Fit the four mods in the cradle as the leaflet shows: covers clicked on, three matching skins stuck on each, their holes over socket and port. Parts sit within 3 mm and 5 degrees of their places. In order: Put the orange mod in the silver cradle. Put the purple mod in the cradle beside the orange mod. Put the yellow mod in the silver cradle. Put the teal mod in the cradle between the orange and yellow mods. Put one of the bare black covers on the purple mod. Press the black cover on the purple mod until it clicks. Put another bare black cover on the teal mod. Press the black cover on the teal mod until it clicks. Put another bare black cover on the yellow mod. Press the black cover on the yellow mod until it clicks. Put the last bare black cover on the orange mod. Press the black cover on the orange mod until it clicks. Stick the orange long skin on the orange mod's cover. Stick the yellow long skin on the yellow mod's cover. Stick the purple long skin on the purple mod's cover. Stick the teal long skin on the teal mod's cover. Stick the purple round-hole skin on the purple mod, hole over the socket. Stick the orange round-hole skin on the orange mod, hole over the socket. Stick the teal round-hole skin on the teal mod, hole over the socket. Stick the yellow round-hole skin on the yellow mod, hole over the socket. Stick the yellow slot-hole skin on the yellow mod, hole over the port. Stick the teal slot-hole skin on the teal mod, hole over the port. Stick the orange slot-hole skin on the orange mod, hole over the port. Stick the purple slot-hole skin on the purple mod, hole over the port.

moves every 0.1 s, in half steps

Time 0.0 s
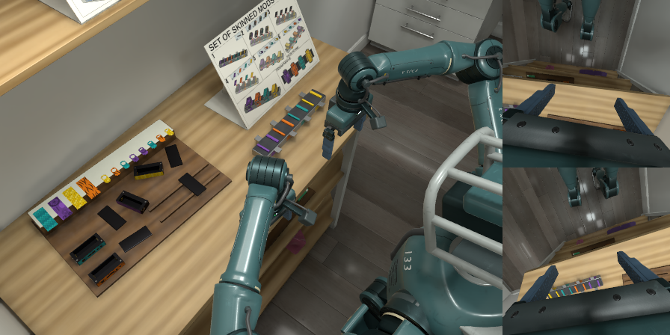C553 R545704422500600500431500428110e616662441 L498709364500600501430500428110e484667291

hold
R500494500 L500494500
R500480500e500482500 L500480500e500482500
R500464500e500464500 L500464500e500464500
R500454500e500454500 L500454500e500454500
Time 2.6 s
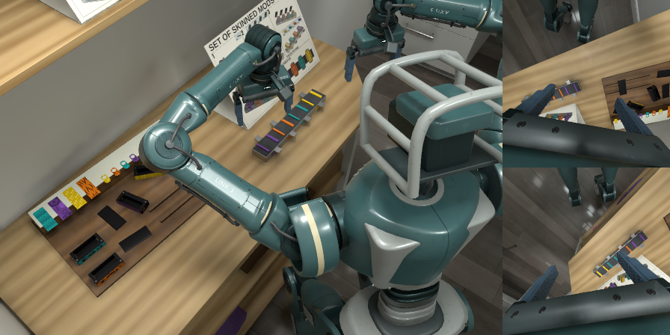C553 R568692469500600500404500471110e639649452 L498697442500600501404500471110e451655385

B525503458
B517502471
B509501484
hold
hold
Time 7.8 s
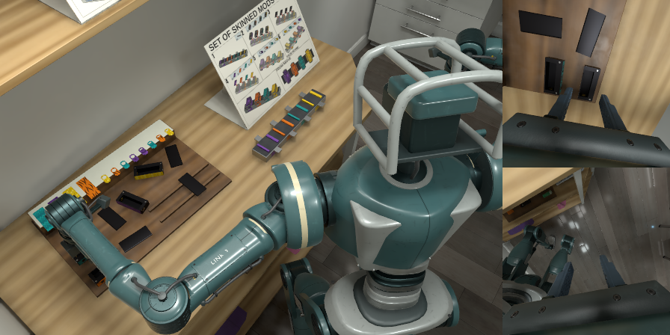C553 R617720459500600500576500565050e686671430 L394748369500600500572500431051e451696322

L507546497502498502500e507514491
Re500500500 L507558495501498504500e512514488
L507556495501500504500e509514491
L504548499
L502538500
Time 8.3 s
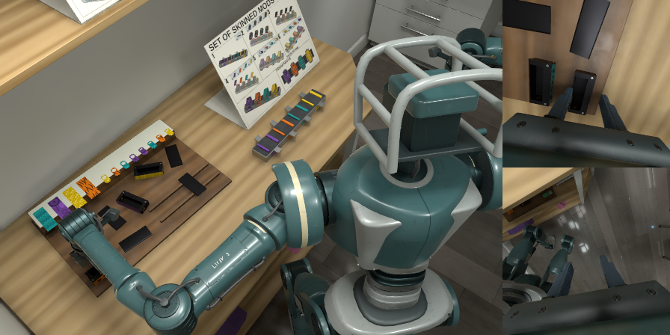C553 R617720459500600500576500566050e686670430 L395761368497600501573503431051e453700320

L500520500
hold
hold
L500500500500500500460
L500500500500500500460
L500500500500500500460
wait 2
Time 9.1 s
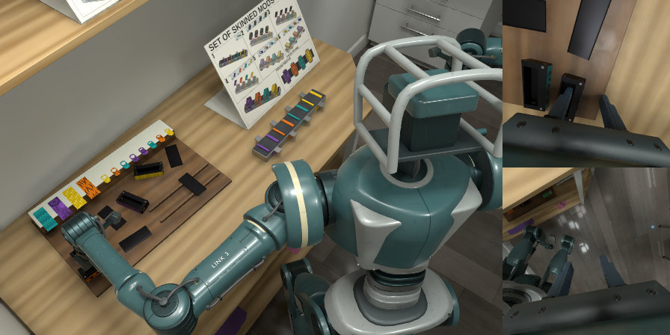C553 R617720459500600500576500565050e686670430 L395764368497600501573503431048e453700320

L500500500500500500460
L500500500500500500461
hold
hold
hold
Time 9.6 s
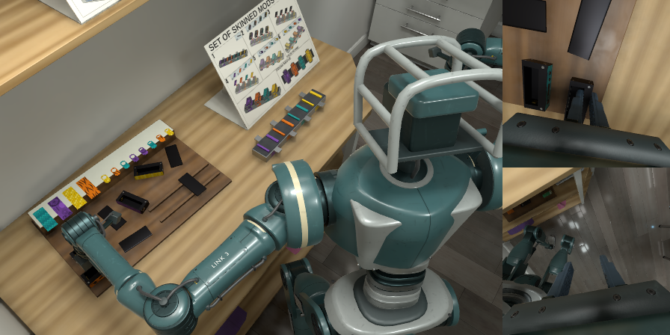C553 R617720459500600500576500565050e686670430 L395763369497600501573503431013e453700320

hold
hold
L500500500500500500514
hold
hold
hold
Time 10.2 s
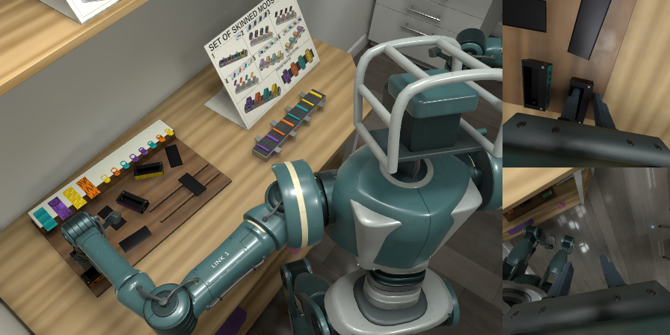C553 R617720459500600500576500565050e686670430 L395763369497600501573503431026e453700320

L500490500
L500472500
L494456497500498500524
L486446496
L480460497e491496509
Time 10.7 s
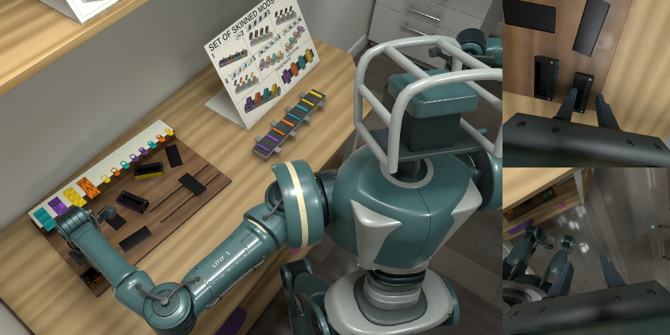C553 R617720459500600500576500565050e686670430 L394755368497600501573503432040e453698320

L478492497e490504511
L482512497500498500500e490506511
hold
hold
hold
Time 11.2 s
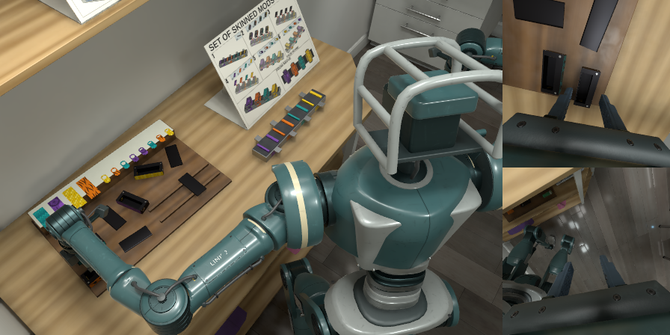C553 R617720459500600500576500566050e686671430 L390755368497600501574503433050e451698322

hold
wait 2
L500520500498502500500
L498540502496504499500
L498544502
L500534502
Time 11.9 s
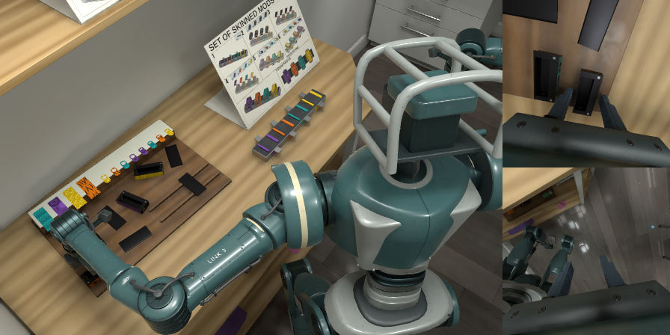C553 R617720459500600500576500565050e686671430 L390762368497600499573501431050e450699323

L502518500
hold
L500500500
L500500500500500500460
L500500500500500500460
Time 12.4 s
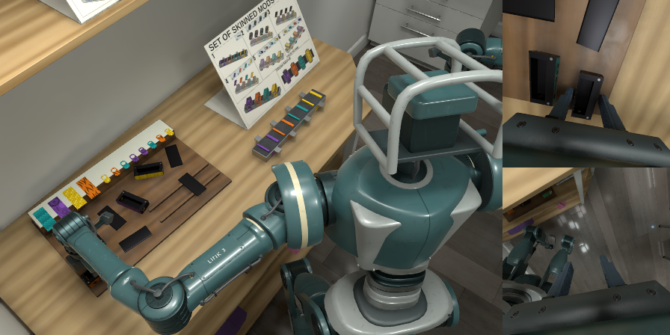C553 R617720459500600500576500565050e686671430 L390763368497600499573501431044e450699323

L500500500500500500460
L500500500500500500461
hold
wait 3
L500478500
L500454500e503496496
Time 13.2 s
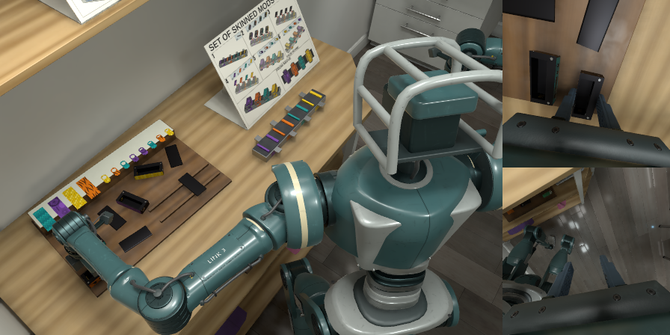C553 R617720459500600500576500565050e686671430 L390762368497600499573501431037e451699323

L506430503500498500500e501494496
L514416512500494500500e501490496
Re500496498 L537430534500486500500e502488498
L562458558500476500500e500494500
L578482570500470500500e497498504
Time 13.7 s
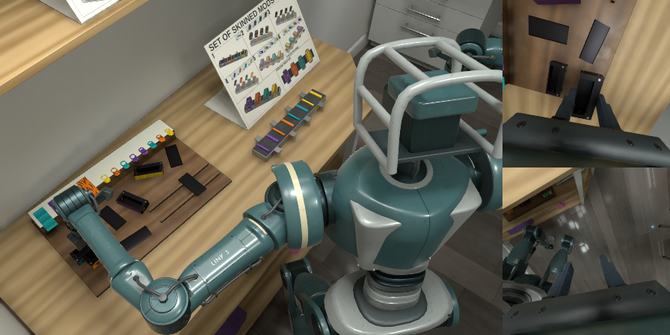C553 R617720459500600500576500565050e686670430 L398745375497600499579502439037e451697322

L582494573500470498500e493502507
L582500575500470498500
L581502577500468498500
L582502575502468498500
L582500573502470500500e475502533
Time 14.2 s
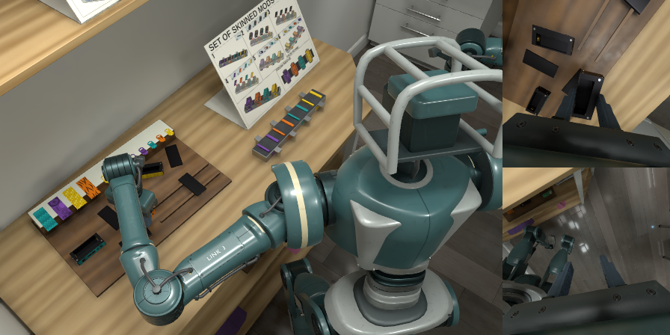C553 R617720459500600500576500565050e686670430 L419744395497600499593502464037e448696326

L582500573500470500500e467508544
L582500575500468498500
L580500575500468498500
L580500573502468500500
L580500573502468500500
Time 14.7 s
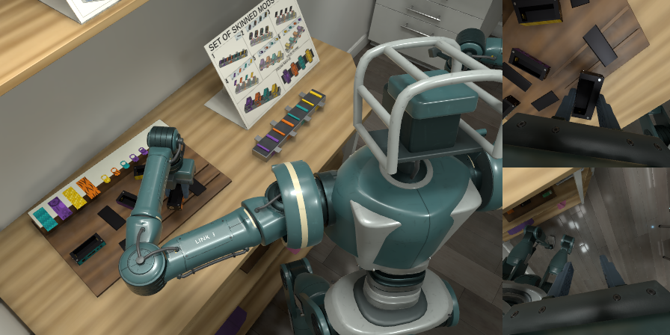C553 R617720459500600500576500566050e686670430 L441744415497600499600503492037e438696342

L580500573500468500500
L580500575500470500500
L580500575502470500500
L580498575502468500500
L580498573500468500500
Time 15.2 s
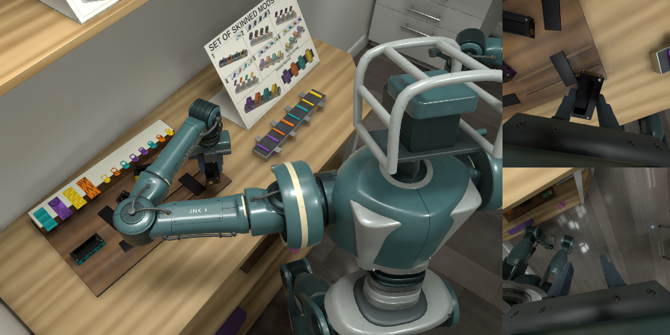C553 R617720459500600500576500566050e686670430 L462744436497600499598504521037e431697370

L580500575500468500500
Re500502500 L580500575502468500500e515500616
L578500574502468500500e523496613
L578498574502468500500e530498608
L580500575502468500500e539500605
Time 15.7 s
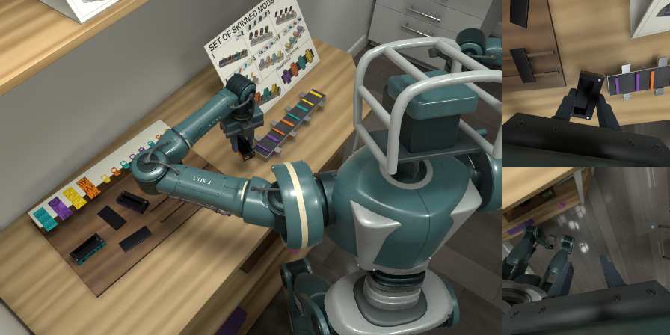C553 R617720459500600500576500565050e686671430 L484744456497600498588504548037e436698401

L580500575502470500500
L582498575502470500500
L582500575502468500500
L578504574502470500500
L570510569502472500500
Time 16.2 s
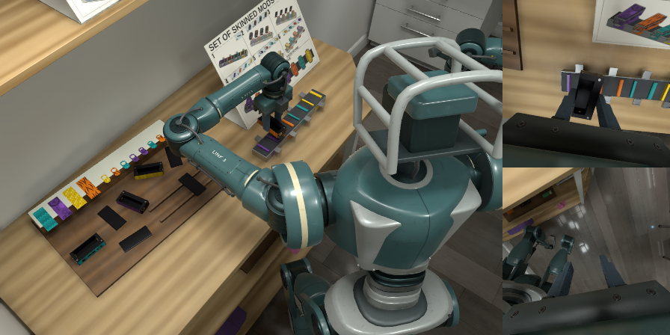C553 R617720459500600500576500566050e686670430 L505745476497600498570504571037e452698427

L551522550502480498500
L530528529502488498500
L510520512
L504508503
hold
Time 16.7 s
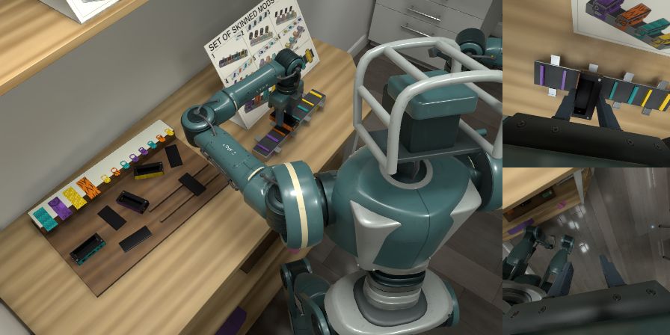C553 R617720459500600500576500566050e686670430 L513750484497600499562502578037e459700434

hold
hold
hold
L497512504497498495500
L497524510496498489500
L497528510496498489500
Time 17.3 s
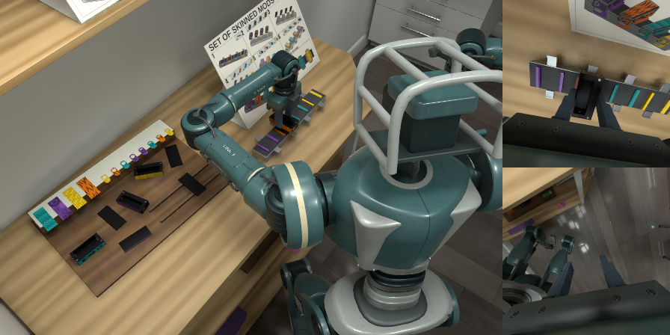C553 R617720459500600500576500565050e686671430 L513753485502600497562501579037e459702434

L499524506497500491500
L500522502
L500518500
L498510502
L495502503
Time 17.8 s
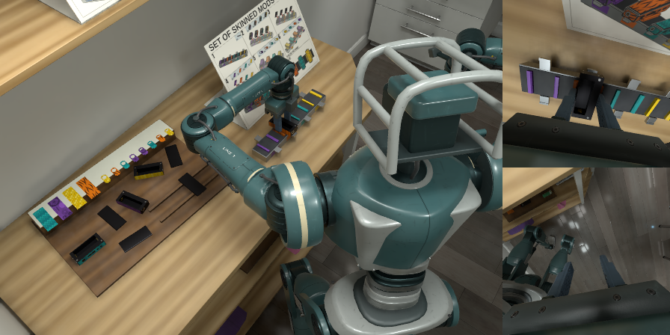C553 R617720459500600500576500565050e686671430 L512758486505600496562500578037e459705433

L498500502502498502500
L498502502503498505500
L498502502503500505500
L498500502503500505500
L498502502503500505500
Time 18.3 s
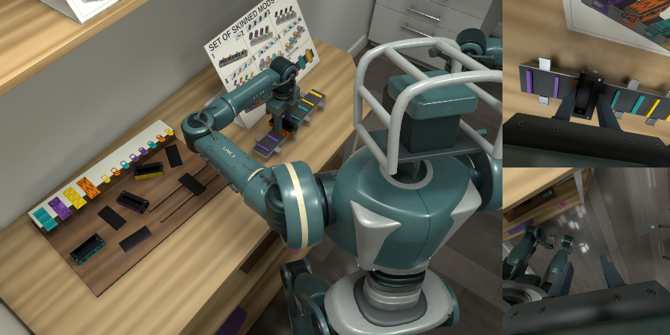C553 R617720459500600500576500565050e686671430 L513758486502600498562500579037e459705433

L498500502503500505500
L498500502
hold
hold
L498500502500500500513
hold
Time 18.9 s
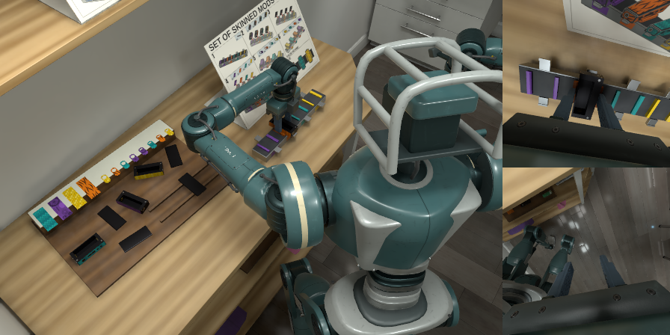C553 R617720459500600500576500566050e686671430 L512758486501600499562500579045e459705433

hold
hold
L500488500
L500466500
L489446492
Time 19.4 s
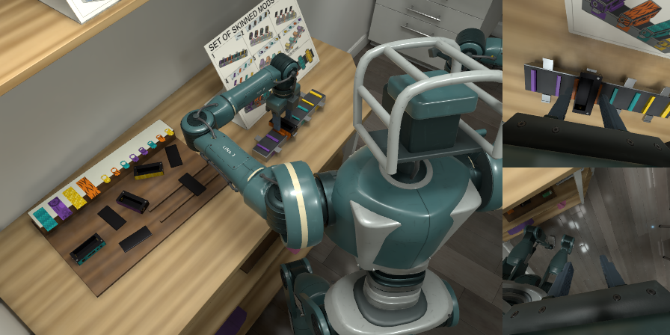C553 R617720459500600500576500565050e686671430 L512753486501600499562500579050e459703433

L470438481500498502500
L448448468500496502500
L426472456500496500500
L413490448500496500500
L409498446500494500500e439496420
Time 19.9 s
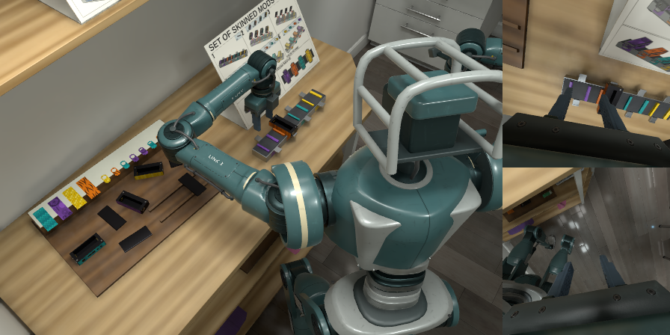C553 R617720459500600500576500566050e686671430 L495744475500600499559500581050e447699422

L409500446e444494415
L409500446500496500500e451494412
L409500446500494500500
L411500446500494502500
L409502446500494502500
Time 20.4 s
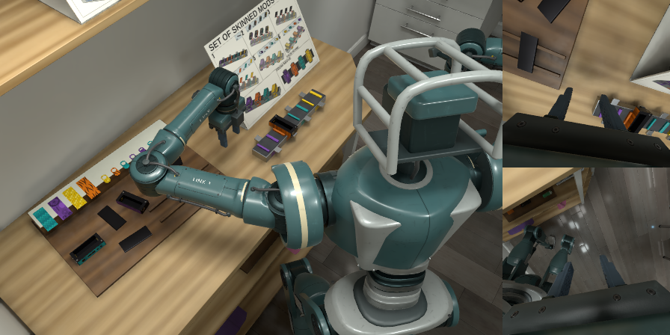C553 R617720459500600500576500565050e686671430 L470744460500600500555500584050e435698398

L409500448
L409500448500496500500
L411500446500494500500
L411500446500494502500
L409500448500494502500
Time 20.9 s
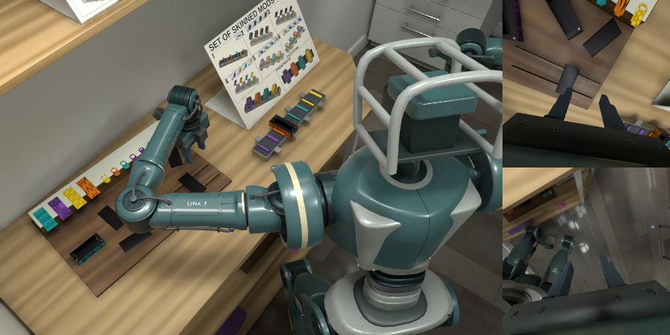C553 R617720459500600500576500565050e686671430 L446744445499600500551500586050e431698374

L409500448
L409500448500496500500
L409500446500494500500
L409500446500494502500
L409500448500494502500
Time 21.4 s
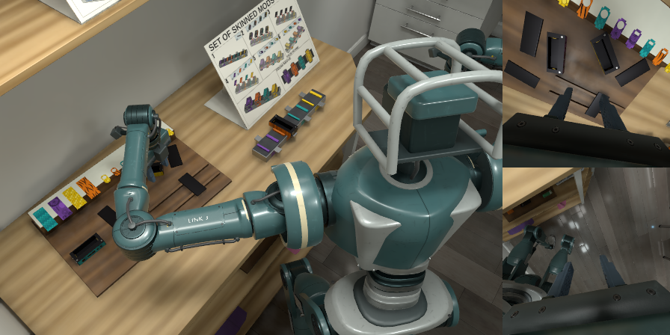C553 R617720459500600500576500565050e686671430 L421744431499600500547500588050e433697358

L409502448502494502500
L418512451
L431530459500496500500e505504481
L452544472e501506490
L474546486e499504494
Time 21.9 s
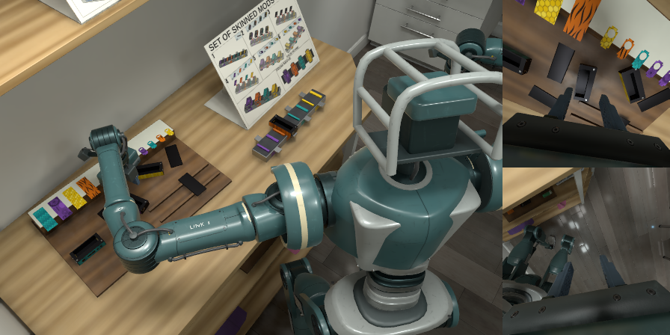C553 R617720459500600500576500565050e686671429 L403751420500600500544500590050e434697351

L491534495
hold
L500506500
hold
L500500500
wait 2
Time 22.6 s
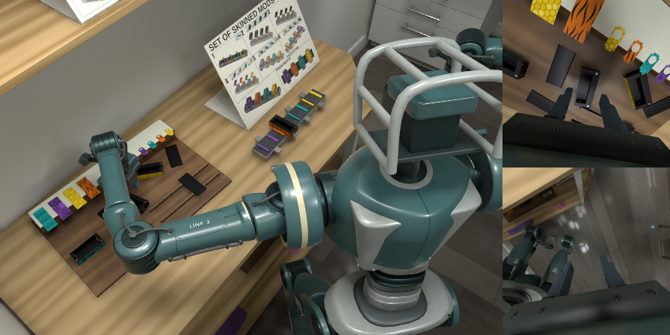C553 R617720459500600500576500565050e686671430 L403755420499600500544500590050e435697351

L502520500500498502500
L502538500
L500542500500498502500
L500534500
L500520500
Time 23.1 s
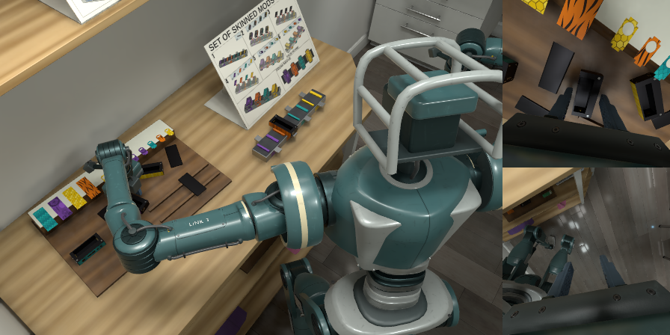C553 R617720459500600500576500565050e686671430 L403763420498600500543501590050e434697352

hold
hold
L500500500500500500460
L500500500500500500460
L500500500500500500460
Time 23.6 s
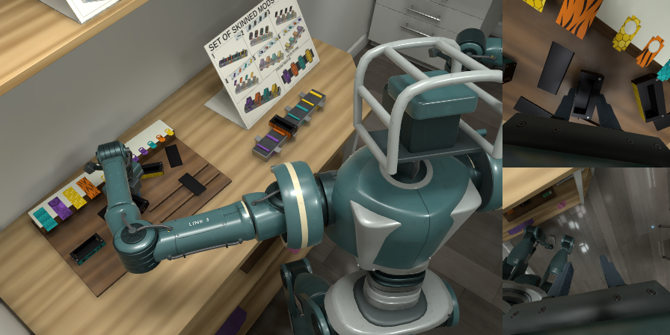C553 R617720459500600500576500565050e686671430 L403763420498600500543501590038e434697352

L500500500500500500461
hold
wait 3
L500478500
L502452500
L508426503
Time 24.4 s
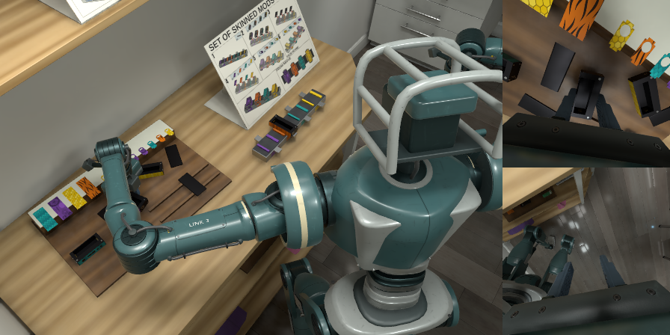C553 R617720459500600500576500565050e686671430 L403759420498600500543501590037e435696351

L519416509500502500500
L549432524498504500500
L579460538498506500500
L596484549498506500500
L599496551500506498500
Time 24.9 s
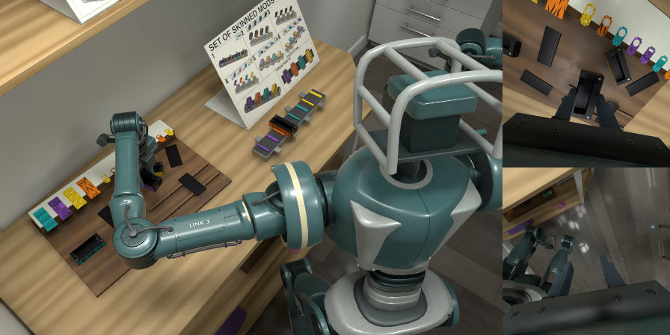C553 R617720459500600500576500565050e686670430 L418744427497600500546502589037e434696354

L600500549500506498500
L600500549500508500500
L600500549500508500500
L600500549500506498500
L600500549500506498500
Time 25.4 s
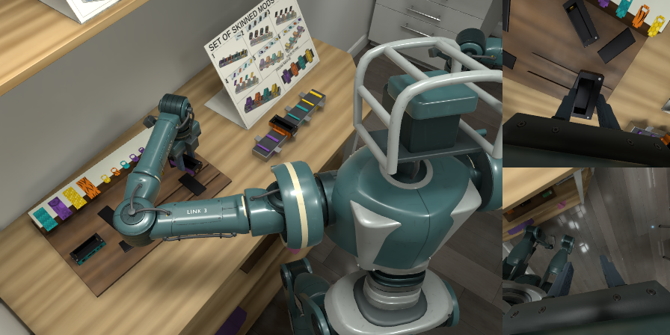C553 R617720459500600500576500566050e686670430 L445744441497600500551501586037e431698368

Re500500500 L598500549500506500500e500500581
L598498549500506500500
L600498549500508500500
L600500549498508500500
L598500549500506500500
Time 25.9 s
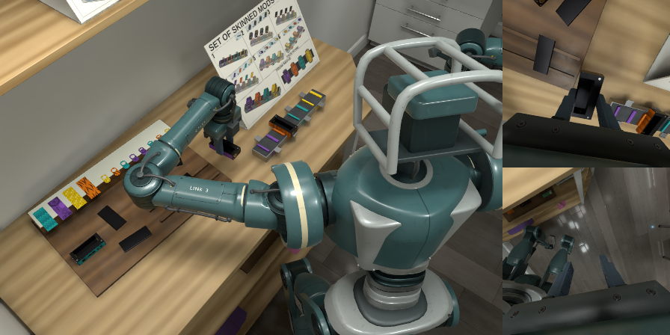C553 R617720459500600500576500566050e686670430 L472744455497600500557502582037e433698392

L598500549500506498500e532496598
L598502549500506498500
L594508549500506500500
L583520541500506500500
L554534528
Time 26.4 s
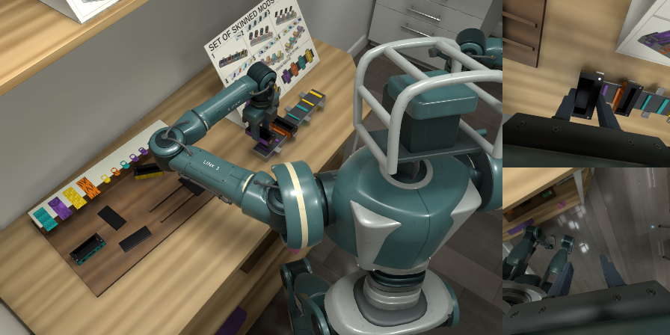C553 R617720459500600500576500566050e686670430 L497747468497600499561502579037e444699417

L526538514502502498500
L510526503
hold
L500500500500500500500
hold
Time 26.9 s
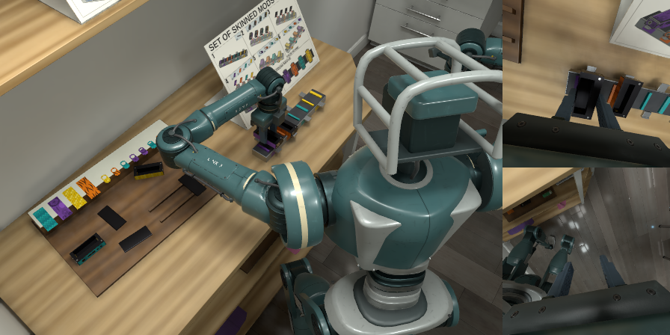C553 R617720459500600500576500566050e686671430 L501752470498600500562501579037e446702420

hold
hold
L500512502499500496500
L498522502497498493500
L498526500497498493500
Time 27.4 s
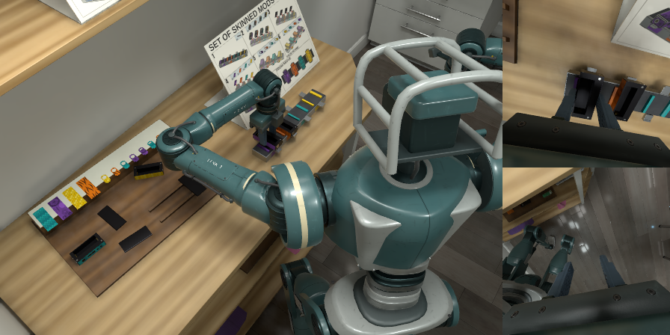C553 R617720459500600500576500565050e686671430 L500755470501600498561501579037e446703419

L500520500
L498512502
L495504503
L495500503502500502500
L497500504503500505500
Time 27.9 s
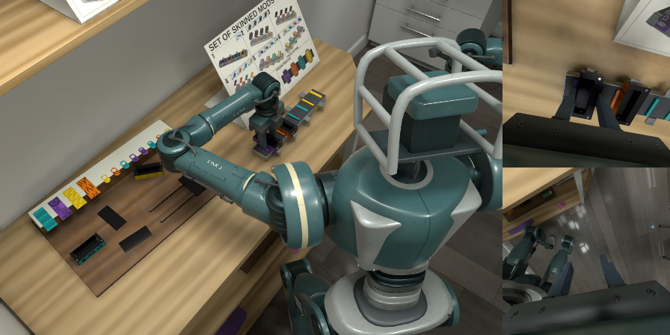C553 R617720459500600500576500565050e686671430 L500757470501600498561500579037e445704419

L498502502503500505500
L498502502503500505500
L498502502505500505500
L498500502503500505500
hold
